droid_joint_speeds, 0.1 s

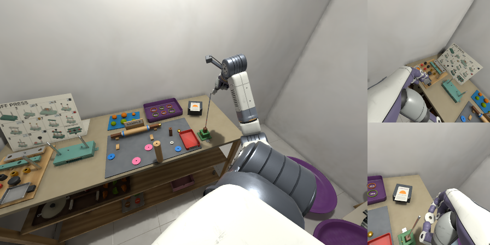R joints 7 50 45 108 26 -105 49, 402 -650 363, 30 9 -95, 28 -96 0, 10, tips 18 29 106, 18 64 108, 6 44 67, -10 42 60, -21 41 54. L joints 33 52 4 123 61 -88 90, 540 296 466, 39 -71 -58, -79 -58 18, 96, tips 15 12 123, 21 -106 124, 4 -106 125, -13 -107 122, -28 -104 102. Torso joints 806. Base. Head -49 42. Camera 105 -63 724, 49 -56 -67, -75 -66 0

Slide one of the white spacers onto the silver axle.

[0.09, 0.01, -0.18, -0.10, -0.05, 0.09, 0.07, 0.94, 0.000, 0.000, 0.000, 0.000, 0.000, 0.000, 0.000, 0.000, 0.000, 0.000, 0.000, 0.000, 0.000, 0.000, 0.000, 0.01, 0.00, -0.01, 0.00, 0.00, 0.00, 0.00, 0.00, 0.000, 0.000, 0.000, 0.000, 0.000, 0.000, 0.000, 0.000, 0.000, 0.000, 0.000, 0.000, 0.000, 0.000, 0.000, 0.000, 0.000, 0.000, 0.00, 0.00, 0.00]
